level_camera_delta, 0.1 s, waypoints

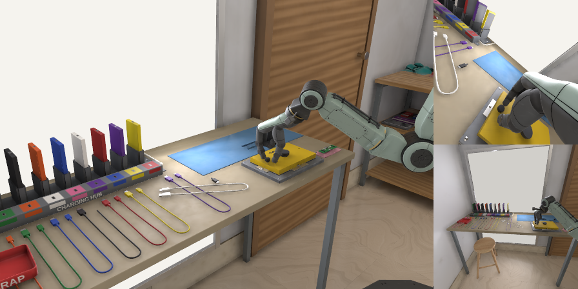R 180 535 1154, -1 100 0, -73 0 68, 11, tips 17 35 149, 20 78 150, 8 52 89, -14 48 79. Base. Camera 1388, 1 39 92, 100 -1 0

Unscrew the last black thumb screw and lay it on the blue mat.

R494500494500499500501t502499500i501499499m500500500r500500500
